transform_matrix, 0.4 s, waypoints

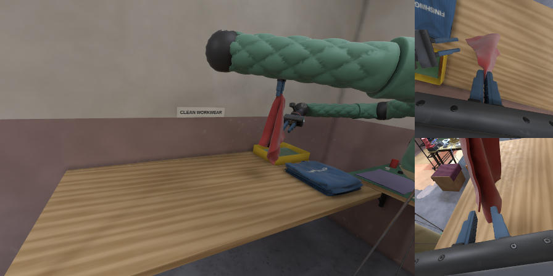R 671 85 309, -32 80 -51, 93 37 -1, 26. L 662 192 505, 0 0 -100, -8 100 0, 4. Base. Camera -80 924 531, 87 -40 -28, -40 -91 7
right matrix: -0.181 0.931 -0.318 0.671 0.474 0.366 0.801 0.085 0.862 -0.006 -0.507 0.309; gripper: 0.026
left matrix: -0.997 -0.084 0.002 0.662 -0.084 0.996 -0.004 0.192 -0.002 -0.004 -1.000 0.505; gripper: 0.004
base: 0.000 0.000 0.000

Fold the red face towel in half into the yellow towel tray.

right matrix: -0.182 0.927 -0.327 0.662 0.466 0.374 0.802 0.106 0.866 -0.006 -0.500 0.294; gripper: 0.023
left matrix: -0.997 -0.081 0.002 0.662 -0.081 0.997 -0.004 0.192 -0.001 -0.004 -1.000 0.505; gripper: 0.002
